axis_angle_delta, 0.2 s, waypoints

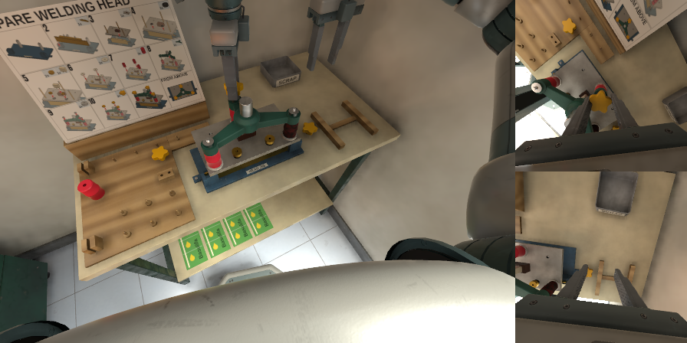R 673 -317 188, 0 0 -100, 25 -97 0, 63. L 600 -49 194, -1 0 -100, 98 -22 -1, 47. Base. Camera 124 -16 549, 51 -10 -85, -20 -98 0

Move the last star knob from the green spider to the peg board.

right position: -0.5 0.8 0.3
left position: -0.2 0.7 2.6; rotation: -0.03 -0.39 -0.92 1.1; gripper: 3.8
base: 0.0 0.0 0.0
